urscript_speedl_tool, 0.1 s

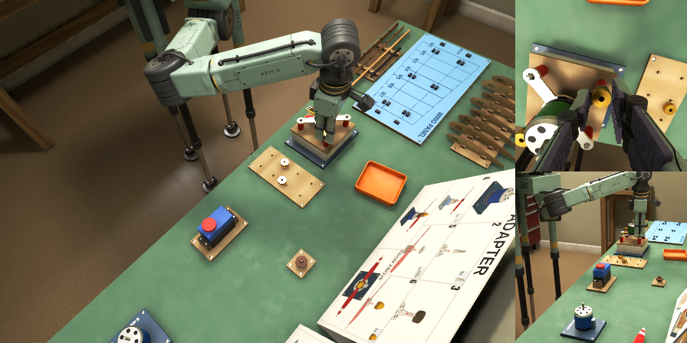R 115 681 531, 0 100 0, -48 0 -87, 23. Camera 1648, -7 85 53, 100 8 0

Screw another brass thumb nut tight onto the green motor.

speedl(in_tool([-0.004, -0.004, -0.007, 0.00, -0.01, 0.36]), a=5)
rq_move(224)
